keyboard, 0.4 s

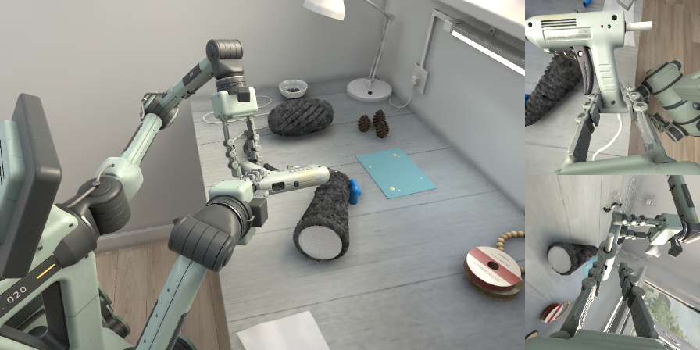R -24 449 514, 25 41 88, -4 -90 43, 26. L -55 513 654, 15 84 -53, -84 -18 -51, 36. Camera 718, -2 64 77, 100 4 0

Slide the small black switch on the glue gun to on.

R> d10 f6 s9 i1 e12 l1 x25 L> x36
